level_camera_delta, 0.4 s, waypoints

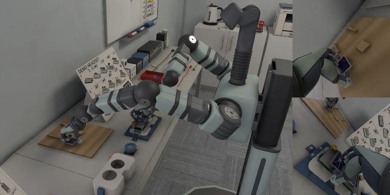R -7 700 1081, 4 100 -2, -93 4 36, 32, tips 13 8 92, 13 70 92, 5 36 62, -9 34 55. L -314 737 957, 0 100 1, 95 0 -32, 32, tips 13 -9 92, 13 -70 92, 6 -36 62, -8 -33 56. Base. Camera 752, 1 47 88, 100 -3 0

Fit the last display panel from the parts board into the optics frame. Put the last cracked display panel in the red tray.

R500503500500500501490t501506499i501492500m500500499r500499499 L501503500500500500492t501495499i501504500m500500500r500500500 B500501500
